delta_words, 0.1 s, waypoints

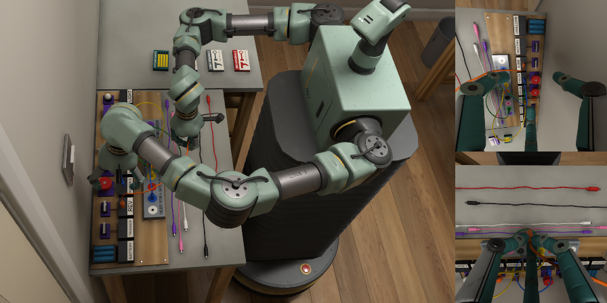R 25 1148 724, 7 100 -2, -40 1 -92, 0, tips 0 -12 147, 5 5 146, -4 4 145. L -155 1054 550, -13 99 -1, -79 -12 -60, 81, tips 0 49 147, 42 -24 147, -42 -24 146. Base. Camera 1297, 10 85 52, 99 -12 0

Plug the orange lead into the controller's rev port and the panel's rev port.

R left 80 down 20 near 10 tipaway 0 close 1t500514493i486490490m512491491 L right 60 up 30 tipaway 1 ccw 13 tipright 2 open 1t500500500i501500500m500500500 B500500500
